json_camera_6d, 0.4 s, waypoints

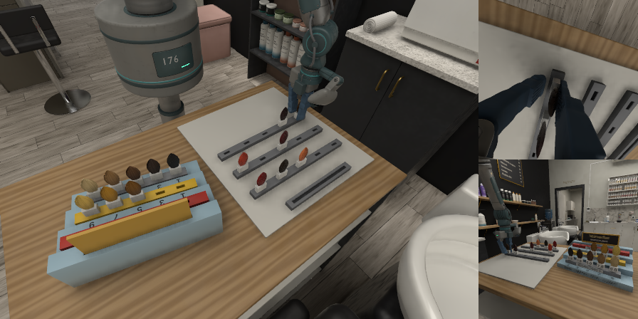R 202 -148 812, -2 66 76, 57 63 -53, 23. Base. Camera 551, 2 -65 -76
{"arm": {"position": [0.202, -0.148, 0.812], "rotation": [0.818, -0.421, 0.391, 0.574, 0.627, -0.526], "gripper": 0.023}, "base": [0.000, 0.000, 0.000]}

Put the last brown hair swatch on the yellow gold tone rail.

{"arm": {"position": [0.202, -0.149, 0.813], "rotation": [0.818, -0.421, 0.391, 0.574, 0.627, -0.527], "gripper": 0.009}, "base": [0.000, 0.000, 0.000]}
